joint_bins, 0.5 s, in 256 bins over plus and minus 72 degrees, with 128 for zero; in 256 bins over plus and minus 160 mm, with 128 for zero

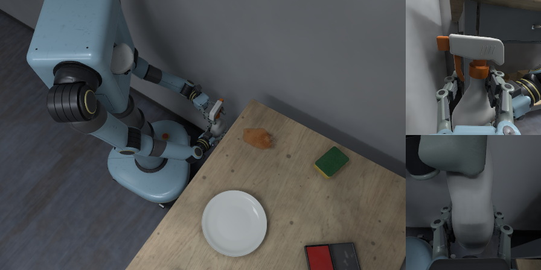R joints 5 -8 46 86 -43 -127, 406 11 557, 51 75 -43, 84 -54 4, 55. L joints -4 -7 59 116 -58 41, 407 6 683, 66 -75 6, -75 -66 0, 48. Torso joints 424. Camera 443 -689 1903, -8 44 -89, 100 0 -9

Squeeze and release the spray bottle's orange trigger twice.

128 128 128 128 128 128 108 128 128 127 128 127 128 86 128
